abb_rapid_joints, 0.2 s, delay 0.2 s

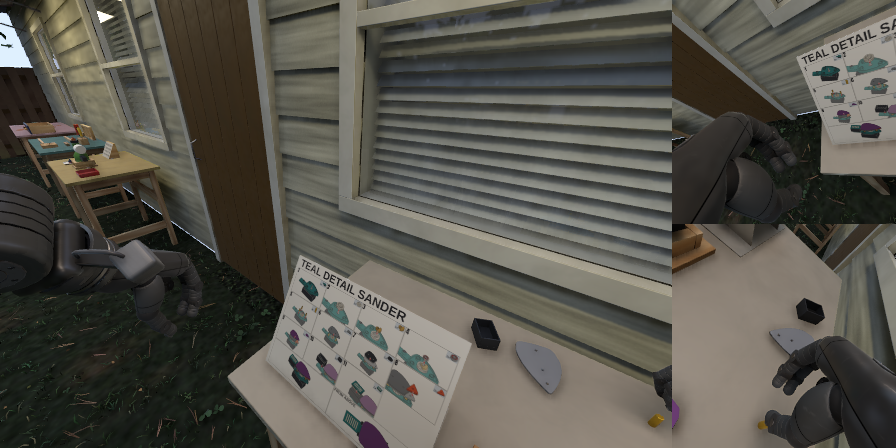R joints 90 87 -102 57 136 -76 -91, 354 -627 110, 0 1 -100, 63 78 0, 24, tips 15 27 124, 24 66 126, 6 66 125, -10 40 66, -21 39 59. L joints 108 67 -73 133 85 -88 56, 371 220 324, 0 0 -100, -98 18 0, 19, tips 15 -30 124, 24 -63 125, 7 -64 125, -10 -41 66, -21 -39 60. Torso joints 293. Base. Camera 103 -3 613, 89 -1 -46, -1 -100 0
T_ROB_R: MoveAbsJ [89.7,87.4,-101.7,57.5,135.8,-75.7,-90.7], vmax, fine, tool0;
T_ROB_R: g_MoveTo 23.8;
T_ROB_R: Set_thumb [15.4,27.1,124.3];
T_ROB_R: Set_index [23.6,65.9,125.6];
T_ROB_R: Set_middle [6.4,65.8,125.1];
T_ROB_R: Set_ring [-9.7,39.9,65.8];
T_ROB_R: Set_little [-21.2,39.3,59.4];
T_ROB_L: MoveAbsJ [107.6,67.2,-72.8,132.8,84.7,-88.1,56.0], vmax, fine, tool0;
T_ROB_L: g_MoveTo 18.9;
T_ROB_L: Set_thumb [15.2,-29.6,124.3];
T_ROB_L: Set_index [23.9,-63.2,124.9];
T_ROB_L: Set_middle [6.6,-63.9,124.8];
T_ROB_L: Set_ring [-10.2,-40.7,66.3];
T_ROB_L: Set_little [-21.4,-39.2,59.6];
Set_torso [293.0];
Set_base [0.0,0.0,0.0];

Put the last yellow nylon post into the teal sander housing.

T_ROB_R: MoveAbsJ [86.4,81.6,-111.4,48.4,148.2,-65.1,-92.1], vmax, fine, tool0;
T_ROB_R: g_MoveTo 24.0;
T_ROB_R: Set_thumb [15.4,27.2,124.3];
T_ROB_R: Set_middle [6.5,65.8,125.1];
T_ROB_R: Set_ring [-9.7,39.9,65.9];
T_ROB_R: Set_little [-21.0,39.3,59.0];
T_ROB_L: MoveAbsJ [107.4,67.3,-73.0,132.9,84.5,-87.9,55.9], vmax, fine, tool0;
T_ROB_L: g_MoveTo 19.3;
T_ROB_L: Set_thumb [15.3,-29.4,124.4];
T_ROB_L: Set_index [23.7,-63.8,125.5];
T_ROB_L: Set_middle [6.6,-63.9,124.7];
T_ROB_L: Set_ring [-10.3,-40.9,66.3];
T_ROB_L: Set_little [-20.8,-38.8,59.3];
Set_torso [294.7];
Set_base [0.0,-0.1,0.0];
